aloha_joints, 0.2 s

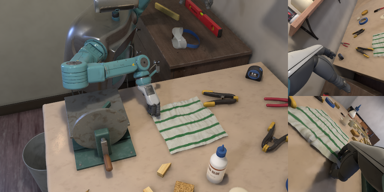R joints -17 118 40 136 70 -89 112, 478 -342 -5, 2 -3 -100, 70 -71 4, 6, tips 18 32 105, 18 62 106, 6 43 71. L joints 159 -5 -82 40 94 -105 47, 534 -5 354, 0 0 -100, -100 0 0, 96, tips 15 12 123, 21 -106 124, 4 -106 125. Torso joints 136. Camera 784 -1177 902, -28 68 -67, 93 38 -1
[2.771, -0.088, -1.434, 0.700, 1.648, -1.832, 0.815, 1.00, 0.015, 0.012, 0.123, 0.021, -0.106, 0.124, 0.004, -0.106, 0.125, -0.298, 2.056, 0.701, 2.381, 1.228, -1.548, 1.951, 0.07, 0.018, 0.032, 0.105, 0.018, 0.062, 0.106, 0.006, 0.043, 0.071, 0.136]

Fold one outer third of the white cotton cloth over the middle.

[2.772, -0.090, -1.435, 0.698, 1.648, -1.832, 0.814, 1.00, 0.015, 0.012, 0.123, 0.021, -0.106, 0.124, 0.004, -0.106, 0.125, -0.301, 2.055, 0.698, 2.375, 1.224, -1.544, 1.945, 0.02, 0.018, 0.035, 0.104, 0.018, 0.060, 0.105, 0.006, 0.043, 0.068, 0.136]
